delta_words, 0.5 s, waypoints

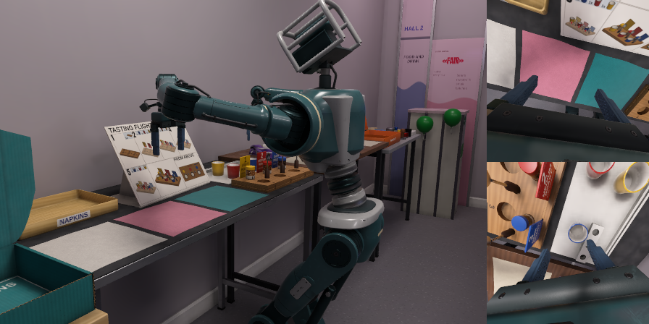R 67 261 1931, 0 100 -1, -100 0 2, 71. L -240 220 1349, 0 100 0, 51 0 86, 110. Base. Camera 1263, 0 19 98, 100 0 0

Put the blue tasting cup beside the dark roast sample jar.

R left 27 down 50 away 7 ccw 1 L right 0 B500500500
